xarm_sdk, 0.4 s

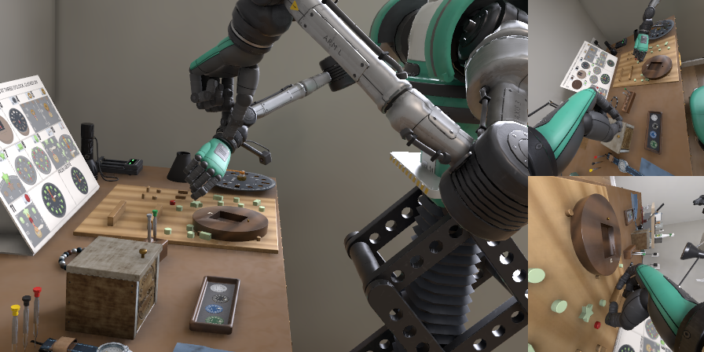R 483 -192 827, 62 6 -78, -9 100 0, 15, tips 17 26 107, 18 67 107, 6 43 74, -10 40 66, -22 39 60. L 402 234 1063, 0 0 -100, -57 82 0, 0, tips 14 -41 123, 18 -52 126, 6 -44 68, -10 -42 60, -21 -40 54. Base. Camera 386 1011 1206, -5 -97 -26, -99 3 10
right.set_servo_cartesian([483.0, -191.6, 827.4, -180.0, 38.8, -174.8])
right.set_gripper_position(129)
right.move_thumb(17.2, 25.8, 106.6)
right.move_index(17.6, 67.3, 107.4)
right.move_middle(6.0, 43.4, 73.8)
right.move_ring(-9.9, 40.5, 65.9)
right.move_little(-21.6, 39.1, 59.6)
left.set_servo_cartesian([401.7, 233.6, 1062.6, 179.9, -0.1, -145.3])
left.set_gripper_position(0)
left.move_thumb(14.0, -40.7, 122.6)
left.move_index(17.8, -51.6, 125.7)
left.move_middle(6.3, -43.7, 68.3)
left.move_ring(-10.1, -41.7, 60.3)
left.move_little(-21.1, -40.2, 54.4)
base.move(0.0, 0.0, 0.0)

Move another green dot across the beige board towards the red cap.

right.set_servo_cartesian([470.7, -82.8, 817.4, -180.3, 12.6, -152.6])
right.set_gripper_position(88)
right.move_thumb(17.1, 29.9, 104.6)
right.move_index(17.5, 61.4, 105.4)
right.move_middle(6.0, 43.4, 71.8)
right.move_ring(-9.9, 40.4, 63.9)
right.move_little(-20.6, 39.1, 57.6)
left.set_servo_cartesian([402.1, 233.8, 1061.8, 179.9, -0.2, -145.3])
left.move_thumb(15.0, -43.5, 121.7)
left.move_index(18.5, -49.1, 125.5)
left.move_middle(6.3, -43.7, 67.5)
left.move_ring(-10.2, -41.7, 60.2)
left.move_little(-21.1, -40.0, 54.0)
base.move(-0.1, -0.1, 0.0)
